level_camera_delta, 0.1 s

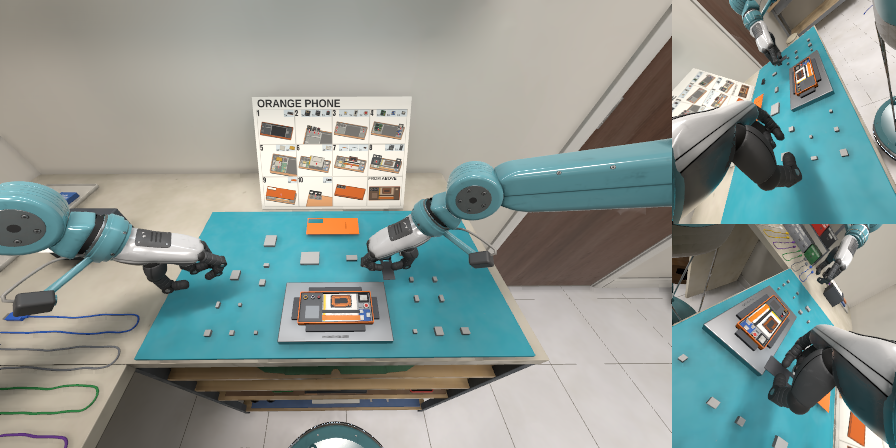R 102 402 264, 7 99 9, -100 7 0, 6, tips 18 31 107, 18 60 108, 6 44 66. L -246 372 214, 0 100 0, -90 0 -43, 14, tips 17 -27 106, 18 -67 108, 6 -43 74. Base. Head 0 46. Camera 467, 0 72 70, 100 0 0

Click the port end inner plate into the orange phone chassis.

R471504458499501498495t500502498i500497498m500500500 L500500500500500500501t500500500m500500501
